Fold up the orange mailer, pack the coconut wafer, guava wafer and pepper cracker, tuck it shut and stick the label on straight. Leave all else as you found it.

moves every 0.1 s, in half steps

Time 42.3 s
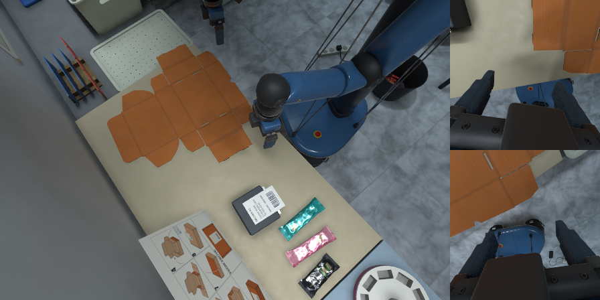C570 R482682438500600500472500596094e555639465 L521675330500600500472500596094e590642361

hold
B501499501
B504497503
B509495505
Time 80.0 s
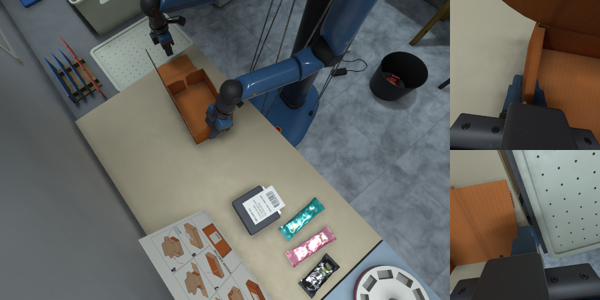C570 R429706436500600500452500588000e501649472 L475710342463590478451502587014e570651386

hold
hold
R497502497
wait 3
R490522495500498500500
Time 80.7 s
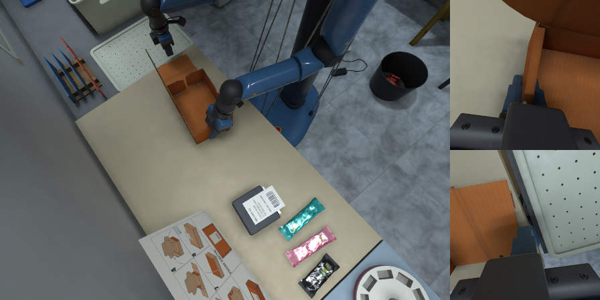C570 R429706436499600500452500588000e501649472 L475710342463590478451502587014e570651386

R486542493
R490538495500498500500
R497524497
R504510489
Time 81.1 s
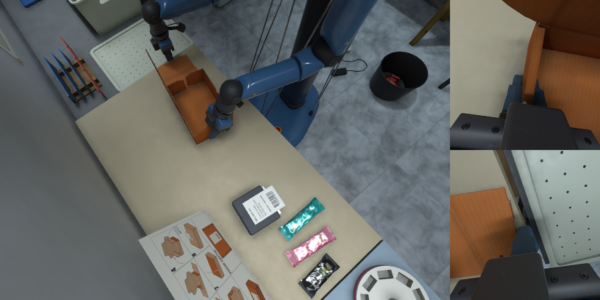C570 R427713435499600500451500587000e499648471 L475710342463590478451502587014e570651386

R510504481
R505500485
R505498488
R504490489
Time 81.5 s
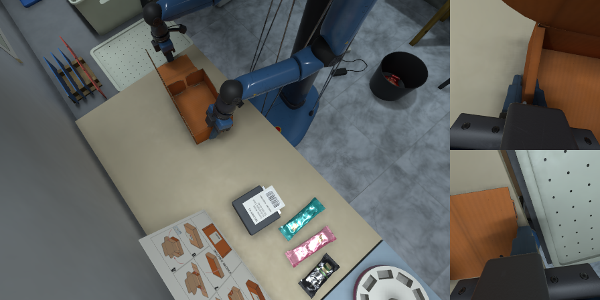C570 R428713434499600501451499587000e499648471 L475710342463590478452502587014e570651386

R504482489
R505474488
R507468483
R512460477
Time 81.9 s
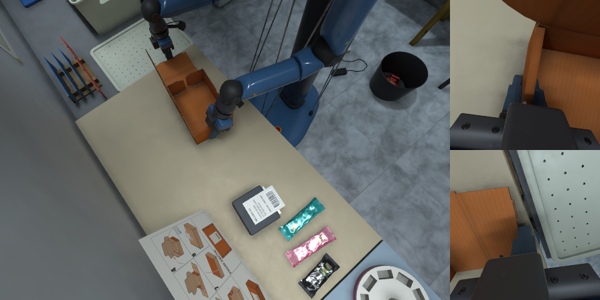C570 R428707433499600501451498587000e499648470 L475710342463590478451502587014e570651386

R516454470
R521456460
R526462451
R532472443
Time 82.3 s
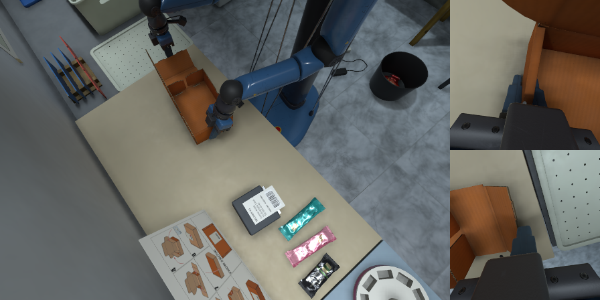C570 R432697427499600501451499587000e499648468 L475710342463590478451502587014e570651386

R536488434
R537506433
R532516443
R500500497
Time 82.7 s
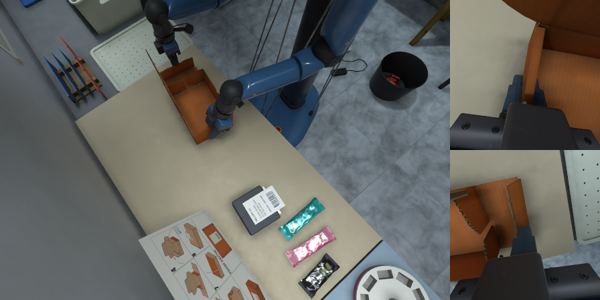C570 R440695413499600500451499587000e500648465 L475710342463590477451502587014e570651386

R465476554497500497500
R449492581488500492500
R452530582477500486500
R463566561467500481500
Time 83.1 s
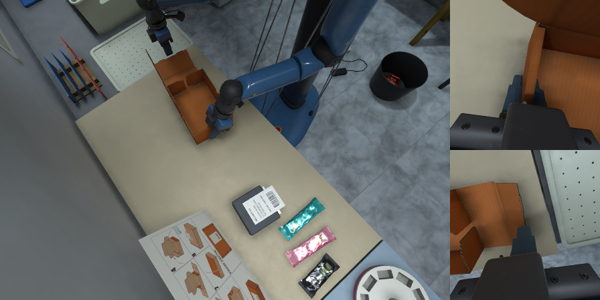C570 R431695429505599491451511587000e498648470 L475710342463590477451502587014e570651386

R478584532459498477500
R501570492456500474500
R521546458455500473500
R533524440454500474500
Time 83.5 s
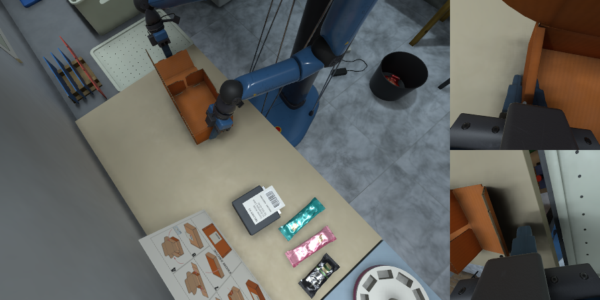C570 R431710429524588459456547577000e493647473 L475710342463590478451502587014e570651386

R534510439456500477500
R526502454470500484500
R512494471485500492500
R507474481495500497500
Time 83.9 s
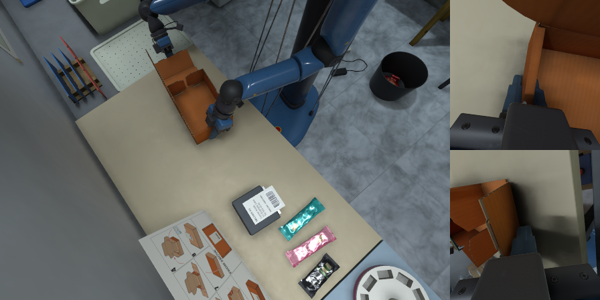C570 R437710419534573440464569563000e491646473 L475710342463590478451502587014e570651386

R510454481499500498540
R513446473500500500540
R520446465500500500540
R521454460500500500540
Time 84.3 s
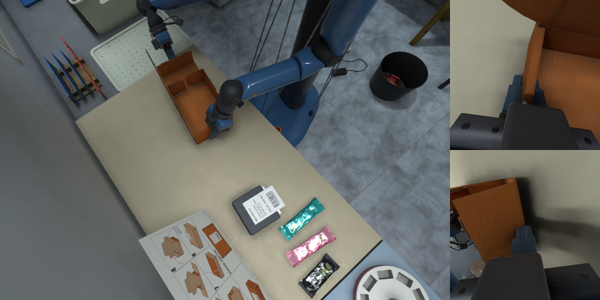C570 R440699414534572440464569563000e495648473 L475710342463590478451502587014e570651386

R521466458500500497540
R523484456500500497540
R523494456500500500539
R525496452
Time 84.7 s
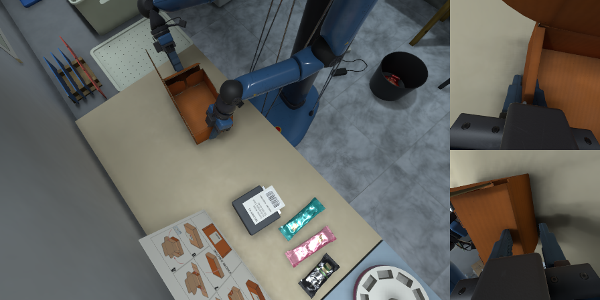C570 R445694405534572440464569563052e498648472 L475710342463590478451502587014e570651386

R526496448
R528498447505500503500
R525500452515500508484
R515510468526500515500
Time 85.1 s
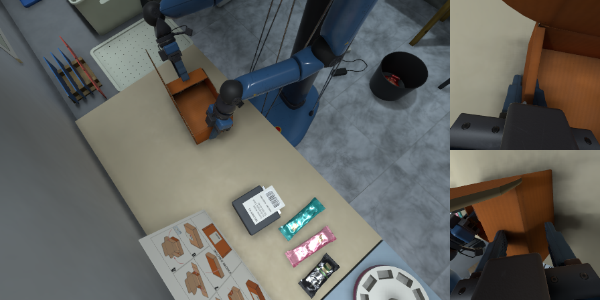C570 R451694394532577444462564567062e500648469 L475710342463590478451502587014e570651386

R505522485534500521500
R499530496538500523500
R499532498538500520500
R499534498535500520500
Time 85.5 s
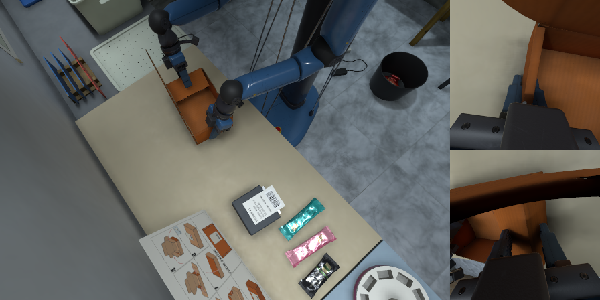C570 R451699393518593468454537581047e500648465 L475710342463590478451502587014e570651386

R497532500533500519460
R495530504530500516460
R497532500526498515490
R492538494523498512490
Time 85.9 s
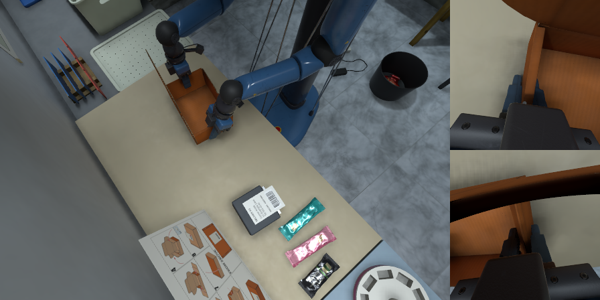C570 R450703395503600492451509587019e500646460 L475710342463590478452502587014e570651386

R488542492517500507491
R488542495508500503493
R487526503504500502476
R492508507
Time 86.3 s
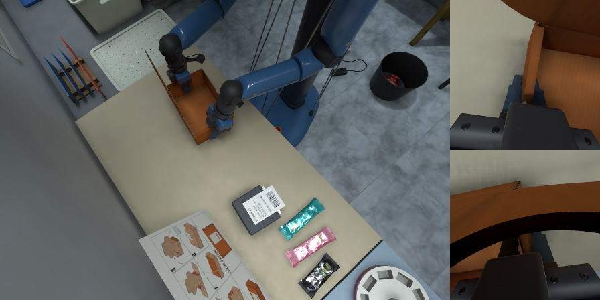C570 R448708395500600501450499587025e499645456 L476710342464590477451502587014e570651386

hold
hold
hold
hold
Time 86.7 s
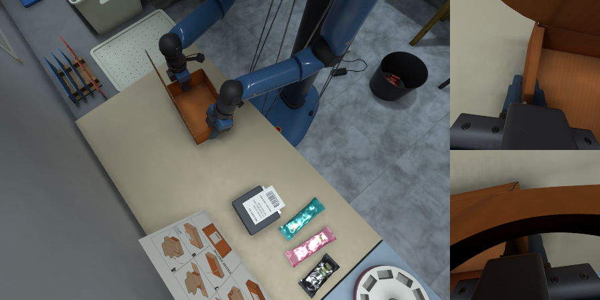C570 R448709395500600500450500587014e499646457 L476710342464590477451502587014e570651386

hold
hold
hold
hold
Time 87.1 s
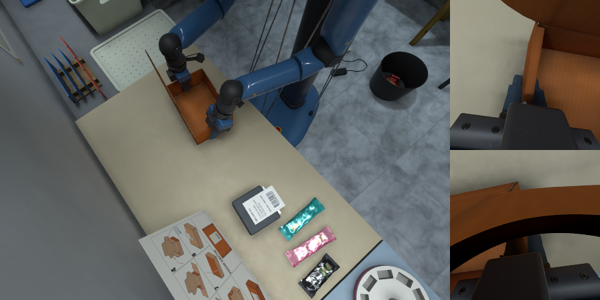C570 R448709395500600500450500587013e499646457 L476710342464590477451502587014e570651386

hold
R492500497488500523507
R488498492478500545500
R488502492473500555500
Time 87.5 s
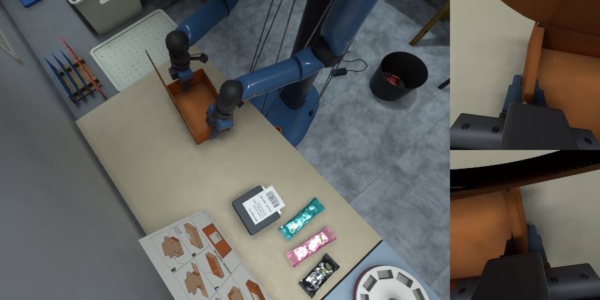C570 R447709395485599492450499587014e504648463 L475710342463590478451502587014e570651386

R489506494472500553500
R495516497483500536507
R500530497
R502536499
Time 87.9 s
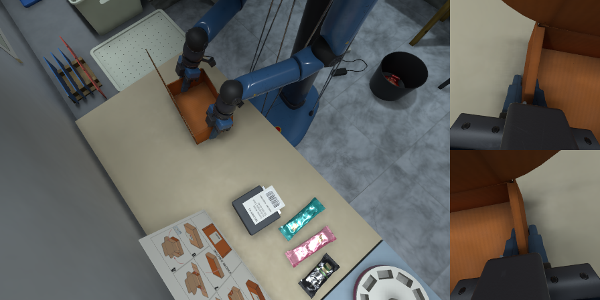C570 R445709394461590479451499587015e512650472 L475710342463590478452502588014e570651386

R503542500
hold
R500536500501498504507
hold
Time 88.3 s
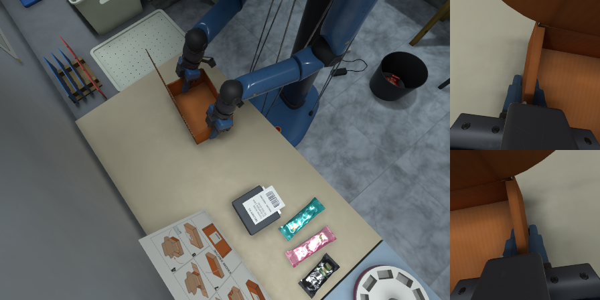C570 R445710394463590480451499587015e512650471 L475710342463590478452502588014e569651386

R500534500501500504511 L500518497497500503512
hold
R499532498500500506500
R499532498
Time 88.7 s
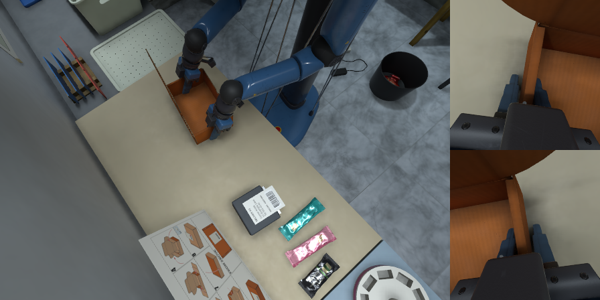C570 R446710394464591480450500587026e512650471 L475710342463590478452502588026e570651386

L502518499498500501500
R499526498498500507500
R499522498497502505500
R499520498 L500518497
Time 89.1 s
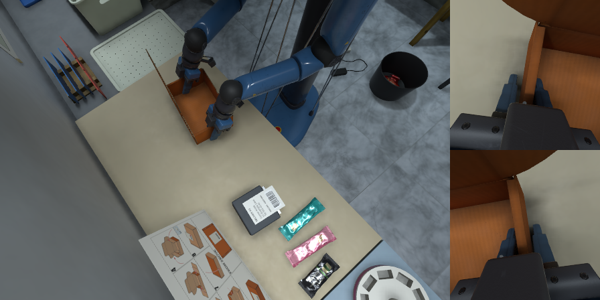C570 R446710394464591478450501587026e512650471 L476710342464591478452502588026e570651386

hold
hold
R499510498500500506496
R500498497
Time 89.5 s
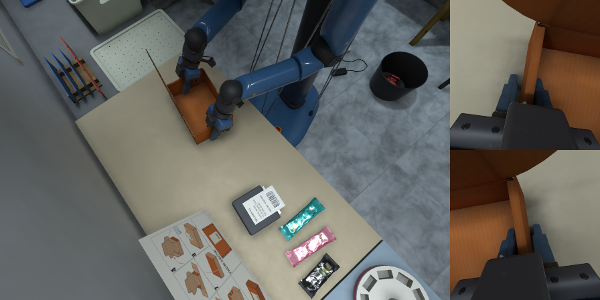C570 R446709394464591478450501587026e512650472 L476710342464591478452503588026e570651386

R500498497
hold
R499502498500502503500
hold
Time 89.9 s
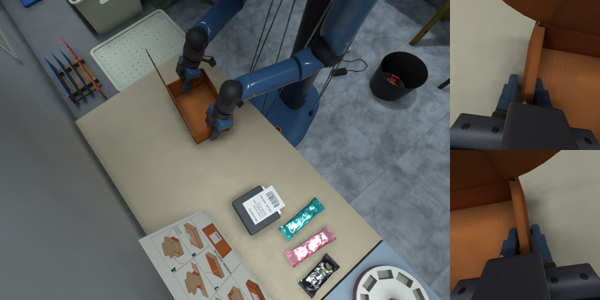C570 R446709394462590478450500587023e512650472 L476710342464591478452503588026e570651386

hold
R499504498501500502496
hold
hold
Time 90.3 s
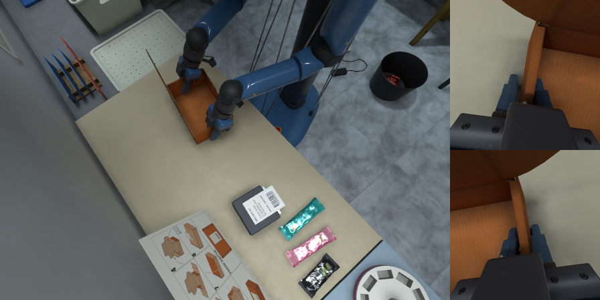C570 R446709394462590479450500587023e512650472 L475710342464591478452503588026e570651386

hold
R499504498500500500496
hold
R500504497500500500496
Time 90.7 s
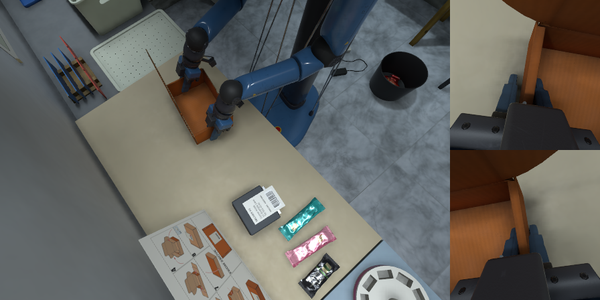C570 R446709394462590479451500587016e512650472 L475710342464591478452502588026e570651386

hold
R500504494500500500496
hold
R500506494
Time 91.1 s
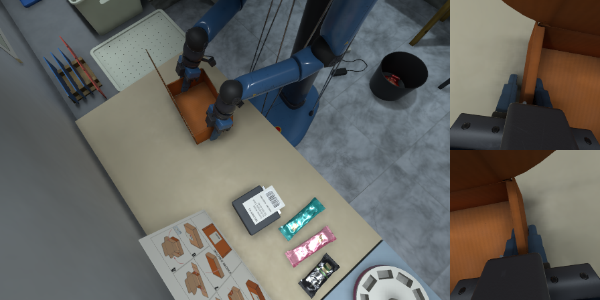C570 R445709394462590479451500587013e512650472 L475710342464591478452502588026e570651386

R500514494
R500524494500498500497
R502534493499498498506
R502540493496500498500
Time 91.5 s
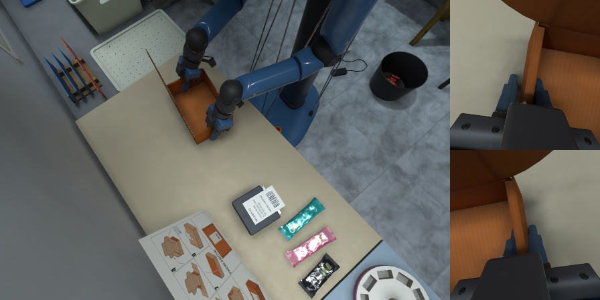C570 R445709394462590479451500587014e512650472 L475710342464591478452502588026e569651386

R500536494494498505500
R500532494495498510500
R499534496501498507500
R500536497507498505500
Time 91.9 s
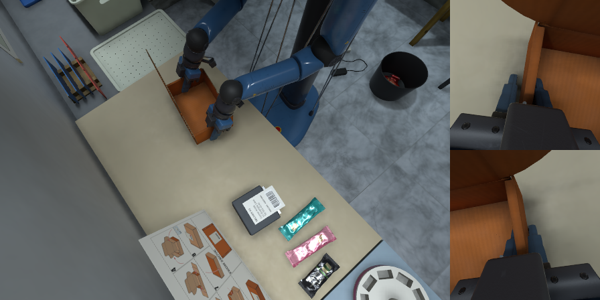C570 R445710394461590479451499587014e512650472 L475710342464591478452502588026e569651386

hold
R499536496504500505512
hold
hold
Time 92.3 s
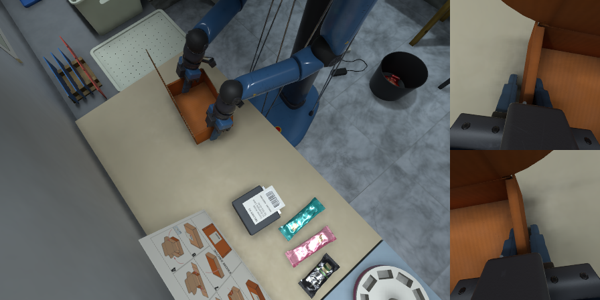C570 R446710394462590480450498587025e512650471 L475710342464591478452502588026e569651386

hold
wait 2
R496532495
R498524494
R498516494500504506500
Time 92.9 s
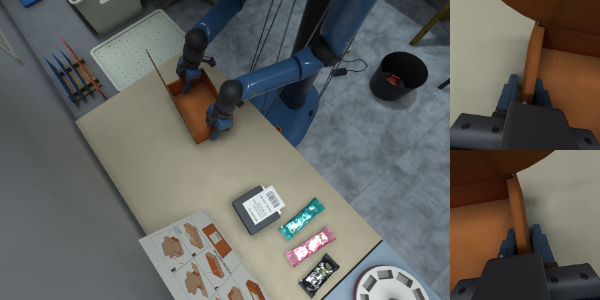C570 R446710394463591480449498586026e512650471 L475710342464591478452502588026e569651386

hold
R498516494499504508500
hold
hold
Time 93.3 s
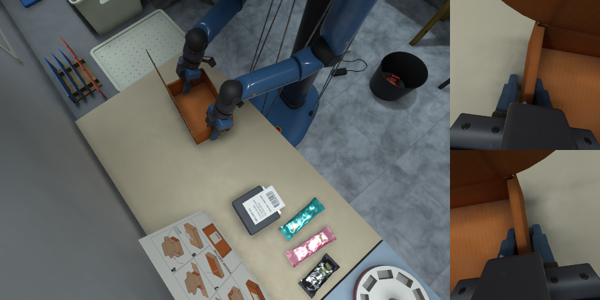C570 R446710394463591480450499586026e512650471 L475710342464591478452503588026e570651386

R498504494502502506504 L500502497498498504504
R500484494 L502482499
R508446501500504506500 L508446503497500503500
R519408510 L519408510
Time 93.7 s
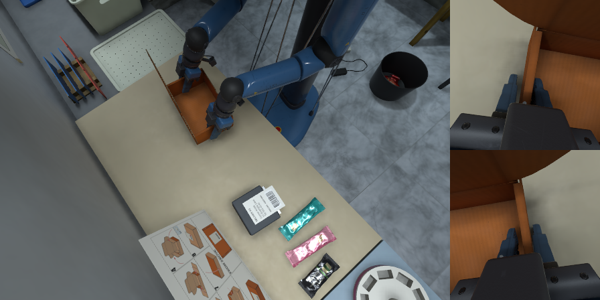C570 R446705394462590481450497587026e513651472 L476705342464590477452503588026e572651387

R524394516 L526394515
R523402514 L523402514
R512442508 L514442509
R501484502 L503482500
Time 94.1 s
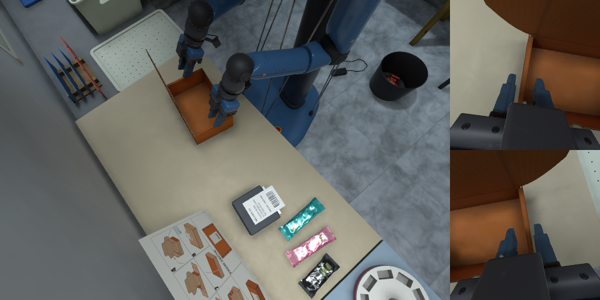C570 R451685397460590480451498587030e515651475 L481685345463590476452503588030e575651388

R499502498
hold
hold
hold
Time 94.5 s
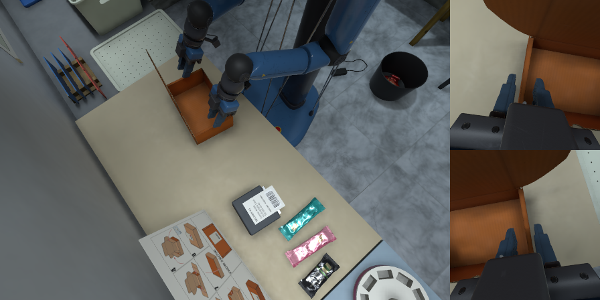C570 R451685396460590481451497587030e514651475 L480685345463590477452503588030e574651388

R503500503
R503500503 L501500502
R501500502 L501500502
hold
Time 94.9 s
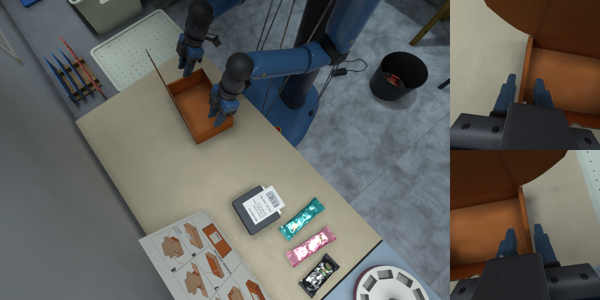C570 R451685397460590481451497587030e515651475 L481685345463590477452503588030e575651388

hold
R517500535
R533502572
R539502585 L501498502
